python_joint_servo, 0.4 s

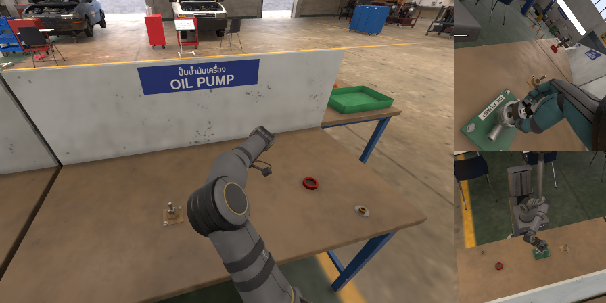R joints 143 -48 108 92 73 102 -135, 470 14 895, 1 0 -100, -4 100 0, 34, tips 13 14 104, 20 60 105, 5 61 105. Torso joints 449. Base. Camera 23 137 1434, 76 -20 -62, -25 -97 0
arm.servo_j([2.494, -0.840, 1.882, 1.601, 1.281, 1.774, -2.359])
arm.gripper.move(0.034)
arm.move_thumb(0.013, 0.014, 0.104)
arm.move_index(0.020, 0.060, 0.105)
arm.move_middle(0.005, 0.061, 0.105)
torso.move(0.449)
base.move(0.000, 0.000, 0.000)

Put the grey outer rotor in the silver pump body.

arm.servo_j([2.479, -0.845, 1.886, 1.642, 1.287, 1.743, -2.403])
arm.gripper.move(0.019)
arm.move_thumb(0.014, 0.027, 0.102)
arm.move_index(0.019, 0.052, 0.103)
arm.move_middle(0.005, 0.055, 0.103)
